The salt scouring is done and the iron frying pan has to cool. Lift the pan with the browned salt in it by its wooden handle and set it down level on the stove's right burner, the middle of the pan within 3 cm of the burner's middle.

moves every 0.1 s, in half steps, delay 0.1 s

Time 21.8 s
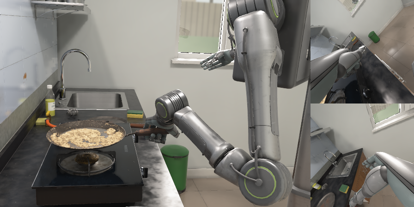C514 R573551714416553492495508600114t518487647i525624648m505625649r485625645l467623622e698522656 L505605509481597511502512401000t573384594i527436597m506443584r486447587l468435602e566585420

L498488530499502518500t497499500i500501498m500499497
L494486553499504518500t502501500i500501498r500500498
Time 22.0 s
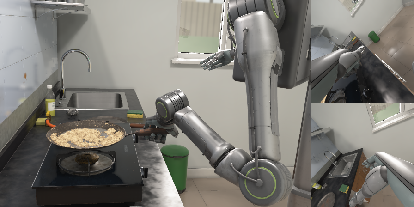C514 R573551714416553492495507600114t518487647i525624648m505625649r485625645l467623622e698522656 L505605509480597511502512401000t569382593i527436595m506443584r486447586l468435602e567586422

L490486574498508520500t506503501i500501498l497503493
L485486594498512520500t508504501i500501498m500499497r500500498
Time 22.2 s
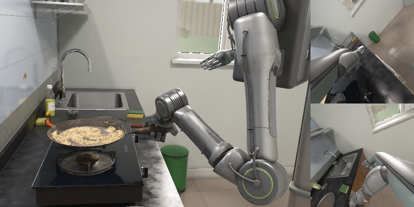C514 R573551714416553492495507600114t518487647i525624648m505625649r485625645l467623622e698522656 L504605513480597511501512401000t569383594i527437594m506444583r486447586l468435602e567588428

L483488603498516520500i500501498
L482488602498520517500t501500500i500501498r500500498
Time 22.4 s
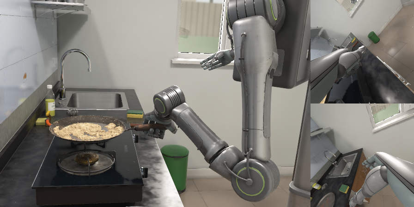C514 R573551714416553492495507600114t518487647i525624648m505625649r485625645l467623622e698522656 L503605521479597511499511401000t574385594i527437593m506444583r486447585l469436602e566592441

L481488592501520517500t494497499i500501498m500499497
L481488579501520517500t492496499i500501498r500500498
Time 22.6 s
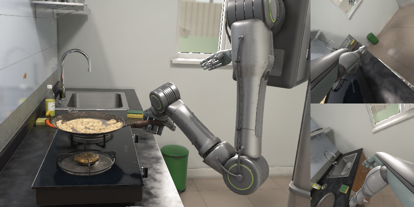C514 R573551714416553492495508600114t518487647i525624648m505625649r485625645l467623622e698522656 L501605531479597511493510401000t576386595i527437592m506444583r486447585l469436602e564595454

L481488569503520516500i500501498
L480490562503520516500i500501498m500499497r500500498
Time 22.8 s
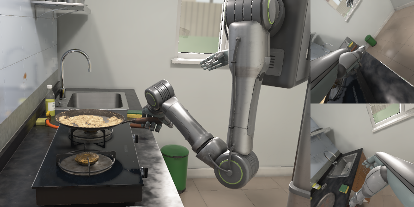C514 R573551714416553492495508600114t518487647i525624648m505625649r485625645l467623622e698521656 L499605539480597512487509401000t572384594i527437591m506444583r486447584l469436602e560595463

L482496561505520516500t501501500i500501498
L482504561505518516500t505502501i500501498
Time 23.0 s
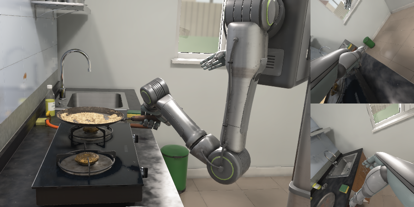C514 R573551714416553492495508600114t518487647i525624648m505625649r485625645l467623622e698521656 L497605545481597513481509402000t570383594i527438590m506444583r486447584l468436602e555595469

L485514561507514515500t507503501i500501498m500499497r500500498
L489522547t505502501i500501498
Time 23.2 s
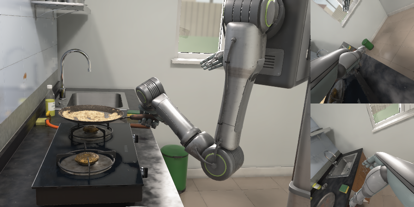C514 R573551714416553492495507600114t518487647i525624648m505625649r485625645l467623622e698521656 L496606551481597514475509404000t572384594i527438589m506444582r486447584l468436602e552595474

L495528529i500501498
L499528508i500501498m500499497
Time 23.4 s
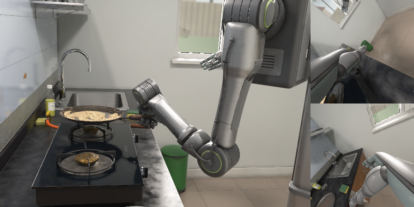C514 R573551714416553492495508600114t518487647i525624648m505625649r485625645l467623622e698521656 L494608556483597515472510405000t577386595i527438588m506445582r486447584l468436602e551595478

L502522499508500517500i500501498r500500498
L503514495507500512500
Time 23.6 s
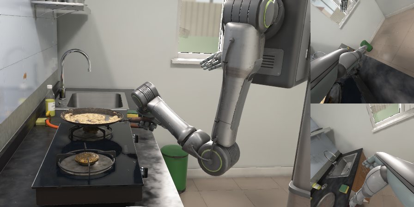C514 R573551714416553492495508600114t518487647i525624648m505625649r485625645l467623622e698521656 L494612558483597515471509405000t578387595i527438587m506445582r486447584l468436602e552595479

L505506496505500509500i500500498m500499497
L507500497503500500500r500500498
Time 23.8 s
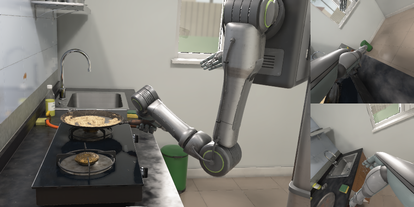C514 R573551714416553492495508600114t518487647i525624648m505625649r485625645l467623622e698521656 L494614558483597515471510405000t578387595i527438587m506445582r486447583l468436602e552595478

L509498495502500496500i500500498
L508496494500500497500i500500498m500499497r500500498
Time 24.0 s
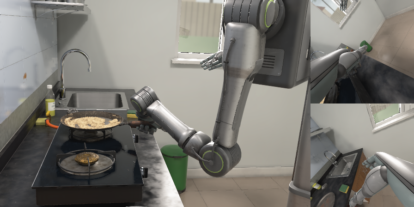C514 R573551714416553492495507600114t518487647i525624648m505625649r485625645l467623622e698521656 L495615558486598515472511405000t578387595i527438586m506445582r486448583l468436601e552595478

Lr500500498l498502496
Li500500498m500499497
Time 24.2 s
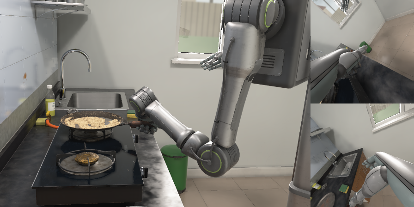C514 R573551714416553492495508600114t518487647i525624648m505625649r485625645l467623622e698521656 L495615558490598515472511405000t578387595i527438585m506445581r486448582l467437599e550595478

Lr500500498
Li500500498m500499497
L500502497501498489500l499501498
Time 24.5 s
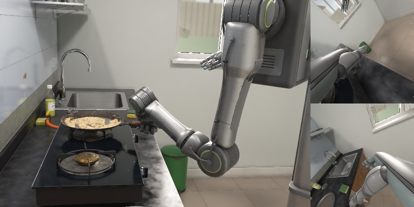C514 R573551714416553492495507600114t518487647i525624648m505625649r485625645l467623622e698521656 L496615558490598515472511405000t578387595i527438584m506446581r486448582l466438598e550595478

Li500499507m500500509r500498508l498498501
Li500488528m499480538r499481533l498492505
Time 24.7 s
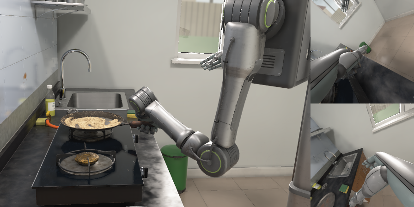C514 R573551714416553492495507600114t518487647i525624648m505625649r485625645l467623622e698521656 L496615558492599515472512405000t578387595i527438584m506446580r486448581l466438598e549595477

Li500474536m499464547r499464541l497485507
Li501467530m499457537r498468529l498487507
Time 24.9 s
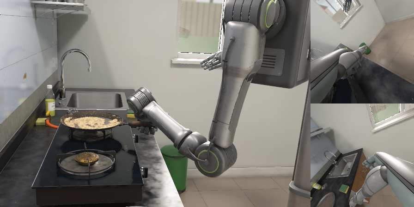C514 R573551714416553492495507600114t518487647i525624648m505625649r485625645l467623622e698521656 L496615558494599515473513405000t578387595i527437595m506444595r486445594l465435600e548595477

L500500497500500500500m500471515r499481511l498491505
Lt498499500m500486504r499489504l499494503
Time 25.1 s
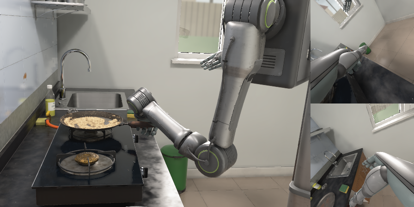C514 R573551714416553492495507600114t518487647i525624648m505625649r485625645l467623622e698522656 L496615558494599515473513405000t578387595i527415621m505414628r485417622l463425605e548595476

Li500498501
L500498497
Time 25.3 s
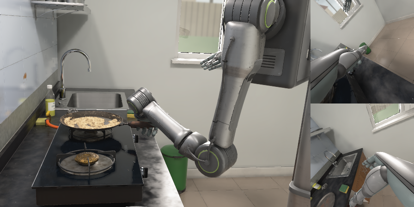C514 R573551714416553492495508600114t518487647i525624648m505625649r485625645l467623622e698522656 L496615558494599515473513405000t577386595i527404625m505402632r484411625l462421608e548595476

L503490507t499500500r500499500
L508478517
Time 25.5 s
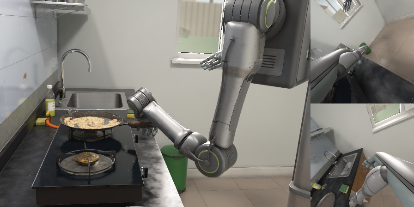C514 R573551714416553492495507600114t518487647i525624648m505625649r485625645l467623622e698522656 L496615558494599515473513405000t576386595i527404625m505400632r484407626l462419608e548595476

L513458533
L516440539
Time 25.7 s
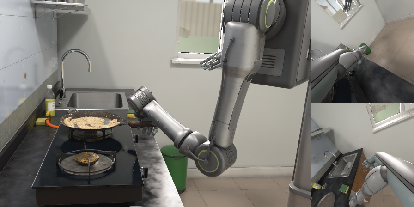C514 R573551714416553492495507600114t518487647i525624648m505625649r485625645l467623622e698521656 L496614559494599515473513405000t576386595i527404625m505400632r484407626l462419608e548594478

L515416534t501500500
L510398525
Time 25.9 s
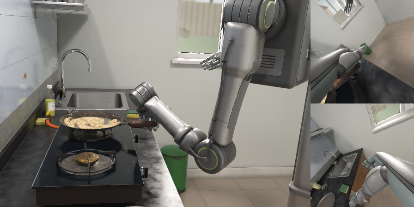C514 R573551714416553492495507600114t518487647i525624648m505625649r485625645l467623622e698521656 L498609563494599515473513405000t576386595i527404625m505400632r484407626l462419608e549594483

L506392511
L501396502
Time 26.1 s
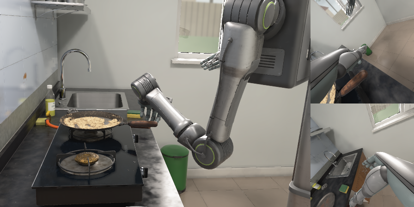C514 R573551714416553492495508600114t518487647i525624648m505625649r485625645l467623622e698521656 L499601566494599515473513405000t577386595i527404625m505400632r484407626l462419608e547593489

L500416497
L500438497
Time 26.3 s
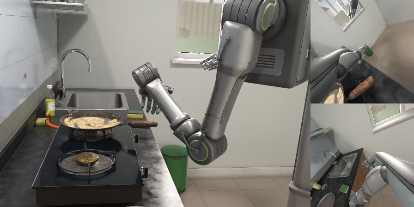C514 R573551714416553492495508600114t518487647i525624648m505625649r485625645l467623622e698521656 L499591566494599515473513405000t577386595i527404625m505400632r484407626l462419608e542591492

L500464497
hold
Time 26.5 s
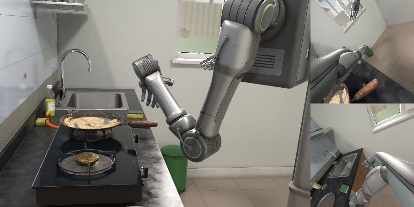C514 R573551714416553492495507600114t518487647i525624648m505625649r485625645l467623622e698521656 L499585566494599515473513405000t577386595i527404625m505400632r484407626l462419608e538590494

hold
hold
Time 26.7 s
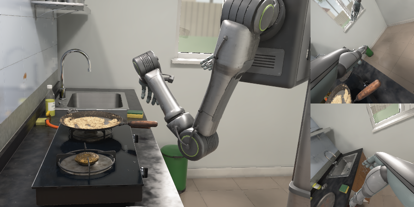C514 R573551714416553492495507600114t518487647i525624648m505625649r485625645l467623622e698521656 L499583566494599515473513405000t577386595i527404625m505400632r484407626l462419608e537590495

hold
hold
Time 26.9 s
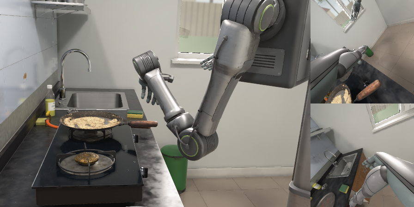C514 R573551714416553492495508600114t518487647i525624648m505625649r485625645l467623622e698521656 L499583566494599515473513405000t577386595i527404625m505400632r484407626l462419608e536590495

hold
hold
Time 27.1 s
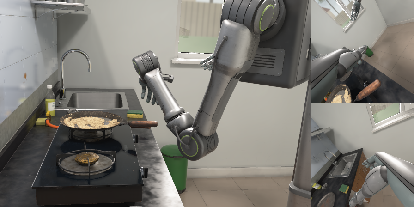C514 R573551714416553492495507600114t518487647i525624648m505625649r485625645l467623622e698521656 L499583566494599515473513405000t577386595i527404625m505400632r484407626l462419608e536590495

hold
hold
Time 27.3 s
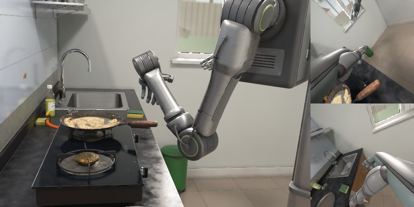C514 R573551714416553492495507600114t518487647i525624648m505625649r485625645l467623622e698521656 L499583566494599515473513405000t577386595i527404625m505400632r484407626l462419608e536590495

hold
hold
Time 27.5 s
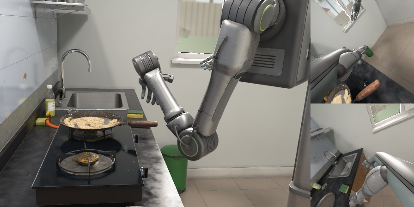C514 R573551714416553492495507600114t518487647i525624648m505625649r485625645l467623622e698521656 L499583566494599515473513405000t577386595i527404625m505400632r484407626l462419608e536590495

done
